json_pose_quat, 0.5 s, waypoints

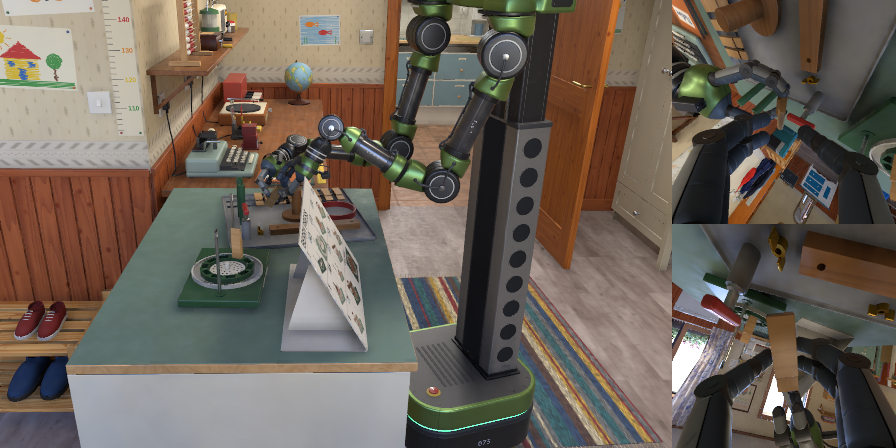R 642 -92 134, 23 84 -50, -93 3 -37, 20, tips 0 -18 144, 12 19 146, -12 19 146. L 625 -38 185, 46 -61 -65, 28 79 -54, 30, tips 0 24 145, 12 -23 147, -12 -23 147. Base. Camera 993 1627 790, -28 -88 -39, -95 30 2
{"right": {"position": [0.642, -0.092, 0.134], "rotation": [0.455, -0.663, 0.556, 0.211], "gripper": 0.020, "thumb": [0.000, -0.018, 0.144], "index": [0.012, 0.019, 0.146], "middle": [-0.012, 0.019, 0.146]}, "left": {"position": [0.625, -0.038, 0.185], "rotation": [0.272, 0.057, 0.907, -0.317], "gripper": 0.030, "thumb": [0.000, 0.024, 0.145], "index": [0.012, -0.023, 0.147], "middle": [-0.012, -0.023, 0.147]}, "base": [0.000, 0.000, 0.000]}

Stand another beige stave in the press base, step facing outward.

{"right": {"position": [0.643, -0.092, 0.134], "rotation": [0.455, -0.663, 0.556, 0.210], "gripper": 0.005, "thumb": [0.000, 0.007, 0.132], "index": [0.012, -0.002, 0.137], "middle": [-0.012, -0.002, 0.138]}, "left": {"position": [0.626, -0.042, 0.179], "rotation": [0.274, 0.058, 0.905, -0.320], "gripper": 0.019, "thumb": [0.000, 0.019, 0.145], "index": [0.012, -0.017, 0.147], "middle": [-0.012, -0.017, 0.147]}}
